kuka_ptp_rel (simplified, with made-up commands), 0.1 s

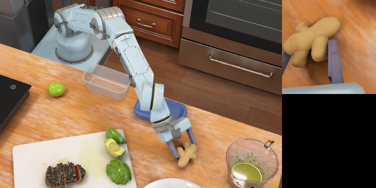R joints 36 49 -9 53 10 42 149, 679 -486 25, 59 -36 -72, -51 -86 1, 65. Torso joints 356. Camera 837 -1274 1244, -22 61 -77, 93 37 3

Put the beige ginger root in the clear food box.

PTP_REL {A1 -1.30, A2 -2.07, A3 -2.30, A4 0.89, A5 -1.18, A6 2.20, A7 2.18}
GRIP(55.1)
